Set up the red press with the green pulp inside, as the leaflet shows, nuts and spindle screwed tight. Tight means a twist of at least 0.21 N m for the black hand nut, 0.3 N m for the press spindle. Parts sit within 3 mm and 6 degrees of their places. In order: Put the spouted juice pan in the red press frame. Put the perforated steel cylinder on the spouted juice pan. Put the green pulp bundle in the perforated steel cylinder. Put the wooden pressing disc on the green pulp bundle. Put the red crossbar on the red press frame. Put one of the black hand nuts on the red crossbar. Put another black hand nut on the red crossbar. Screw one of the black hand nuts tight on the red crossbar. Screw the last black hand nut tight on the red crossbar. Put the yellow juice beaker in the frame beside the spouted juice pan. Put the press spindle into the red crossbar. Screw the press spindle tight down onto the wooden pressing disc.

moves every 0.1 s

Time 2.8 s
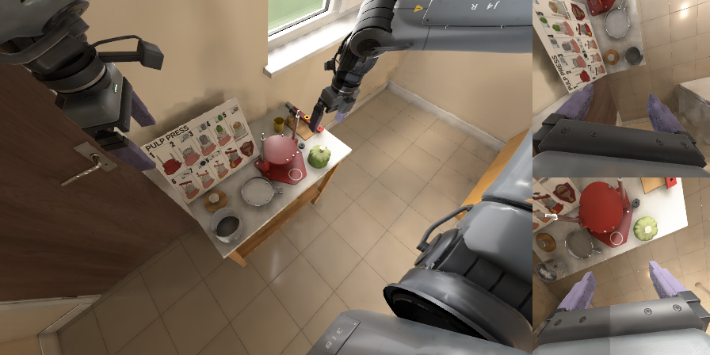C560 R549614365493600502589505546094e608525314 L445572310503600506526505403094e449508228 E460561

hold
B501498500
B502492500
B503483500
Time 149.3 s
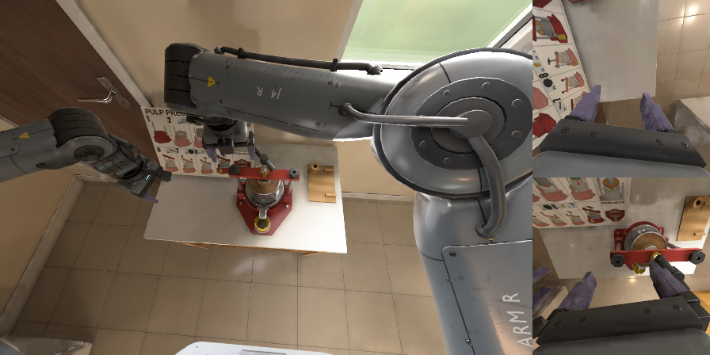C565 R479618322500600500600500508094e538532277 L416646306500600500463500407070e369548258 E504566

R519501518500496500500
R525501511501495500500
R527501502501495500500
R528501494500496500500e530489501
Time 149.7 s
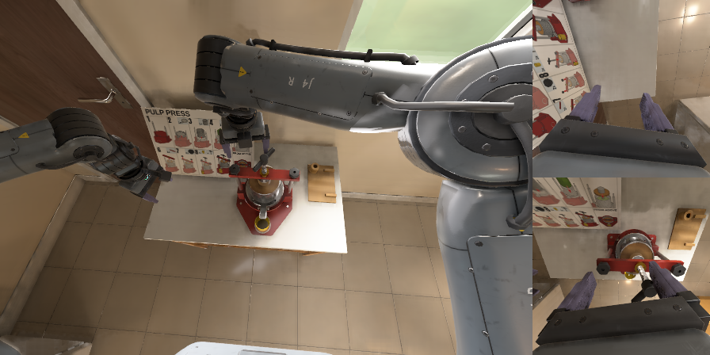C565 R489619325500600500599500515093e545531279 L416646306500600500463500407070e369549257 E504566

R525500485500496500500
R520500478500496500500
R512501473500496499500
R504501471500496499500
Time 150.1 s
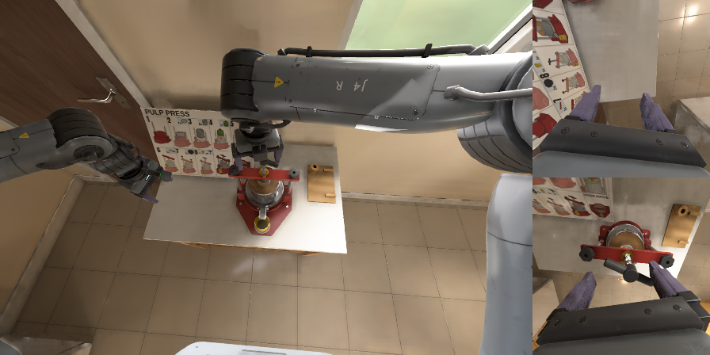C565 R496619315500600501598500522094e557527278 L416646306500600500463500407070e369549257 E504566

R494501471499496500500
R486500474499496500500
R479501481500495500500
R475501488500496500500
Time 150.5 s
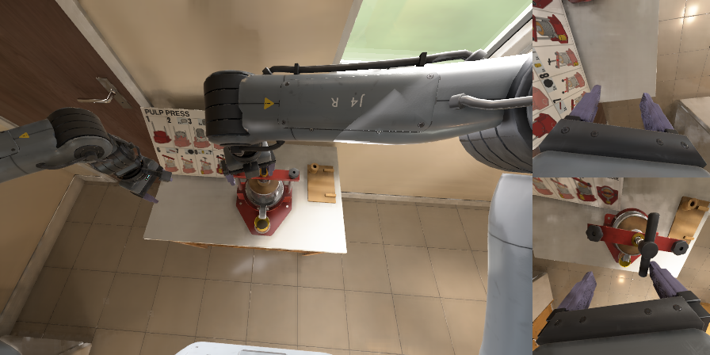C565 R491620306500600501596500528094e556526278 L416646306500600500463500407070e369549258 E504566

R473501496499496500500
R473501504499495500500
R478500513500496501500
R484500520500496501500
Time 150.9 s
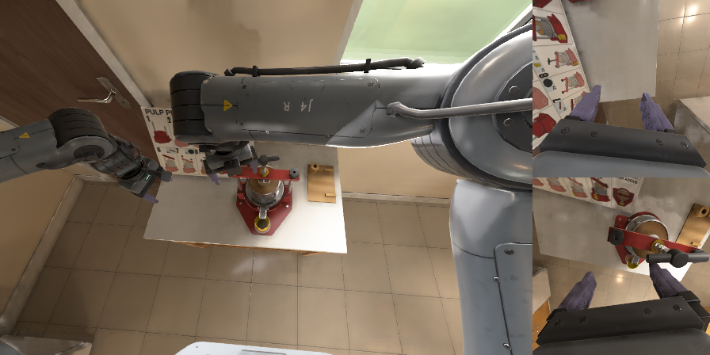C565 R480620309500600500594500534094e546528277 L416646306500600500463500407070e369549258 E504566

R492500525500495500500
R500500526501495500500
R509500524501496500500
R517501520500496500500
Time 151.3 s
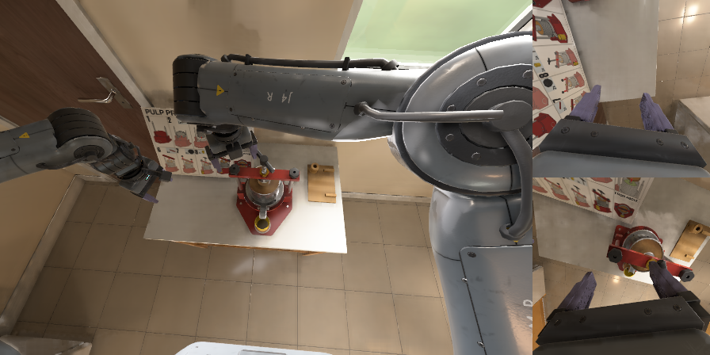C565 R481620319500600500591500540094e540530277 L416646306500600500463500407070e369549258 E504566

R523501514500495500500
R527501507501495500500
R529500498501496500500
R527500491500496500500
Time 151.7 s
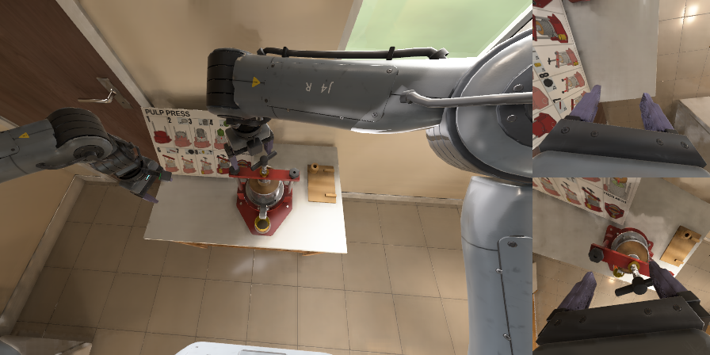C565 R492620321500600500588500547094e549528278 L416646306500600500463500407070e369549257 E504566

R516500492
hold
hold
hold
hold
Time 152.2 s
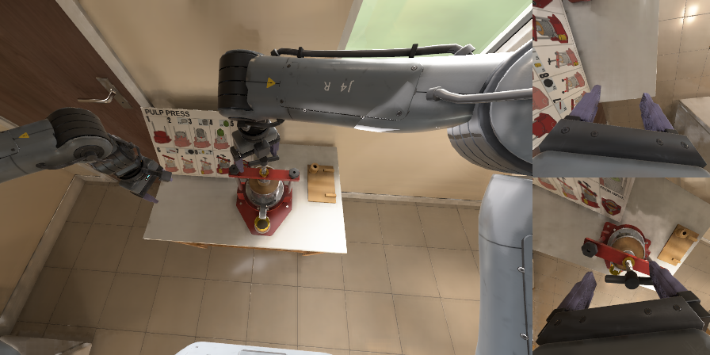C565 R495620319500600500588500548094e554527278 L416646306500600500463500407070e369549257 E504566

hold
R507501488500498500500
R512501477500496500500
R508501472500496500500
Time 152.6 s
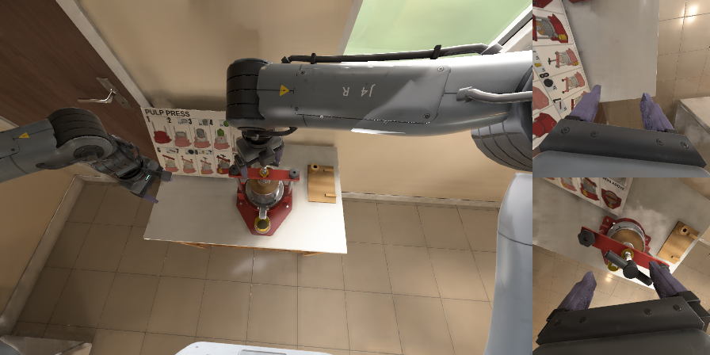C565 R498621313500600500586500551094e559526277 L416646306500600500463500407070e369549258 E504566

R499501471500496500500
R490501474500496500500
R483500478500496500500
R478500484499496500500
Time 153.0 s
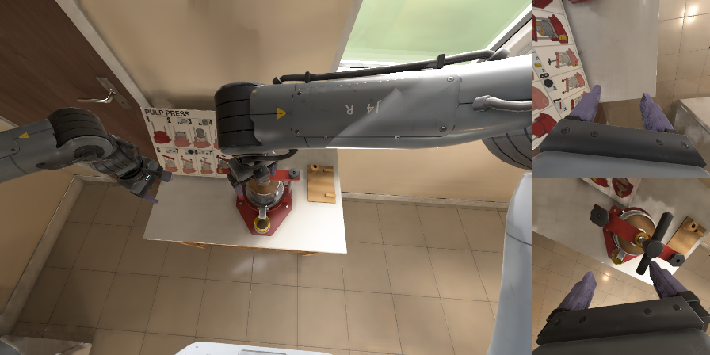C565 R493621302500600501582500557094e559524277 L416646306500600500463500407070e369549257 E504566

R474500492499496500500
R473501502500496500500
R475501510500495501500
R482501518500495501500
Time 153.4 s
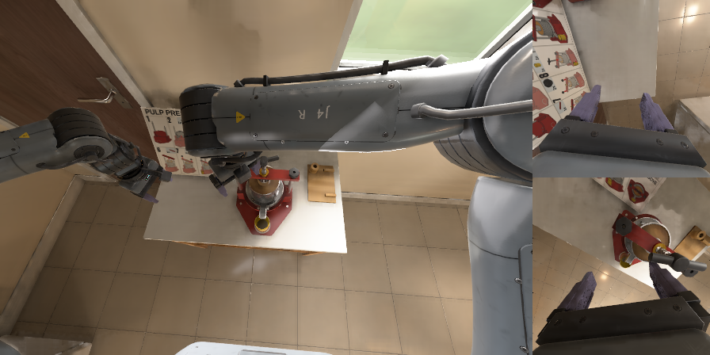C565 R482621304500600500578500562094e549526277 L416646306500600500463500407070e369549258 E504566

R489500523500495500500
R497500525500495500500
R505501525500496500500
R514501522501496500500
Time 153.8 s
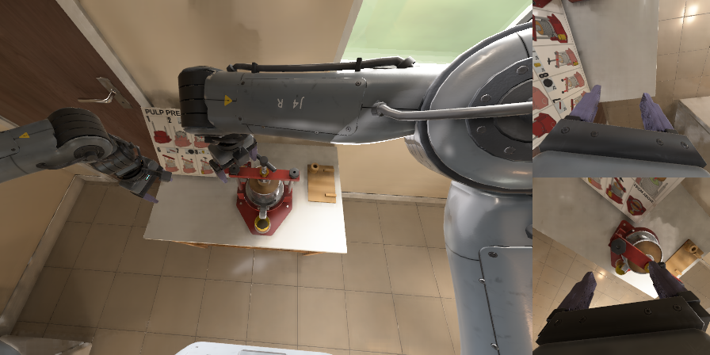C565 R482622315500600499574500567093e543528277 L416646306500600500463500407070e369549258 E504566

R521501517501495501500
R527500511500496500500
R530500504500496500500
R529501494501496500500
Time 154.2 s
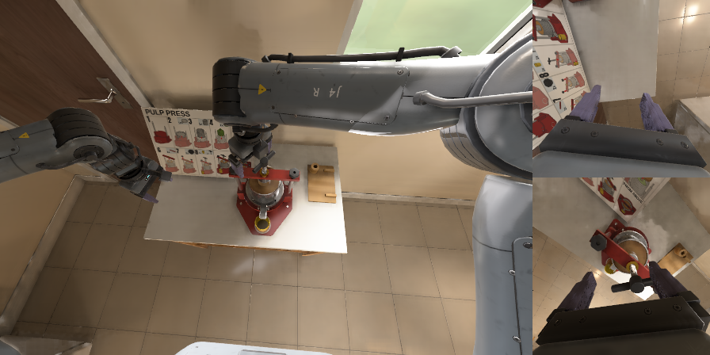C565 R493622318499600500569500572094e551526277 L416646306500600500463500407070e369549257 E504566

R526501485500496499500
R519500477500496499500
R512501473500496500500e519490494
R503501472499496500500
